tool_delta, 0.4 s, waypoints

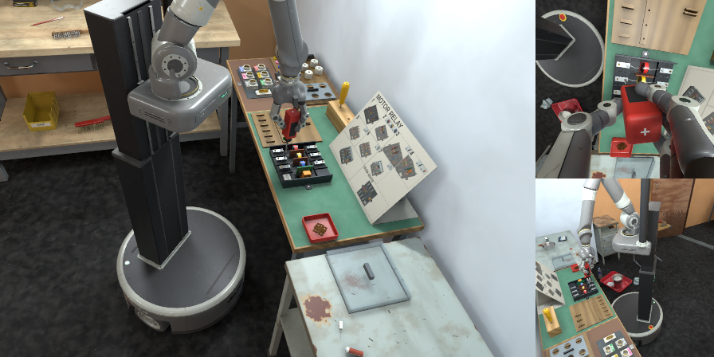R 141 868 1117, 6 100 4, 94 -7 34, 35, tips 0 -13 177, 30 24 181, 0 46 182, -30 31 182. Base. Camera 1081, 6 72 69, 100 -9 0

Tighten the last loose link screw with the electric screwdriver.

R498501494500501493485t500519492i500497500m500469494r500499500 B500500500
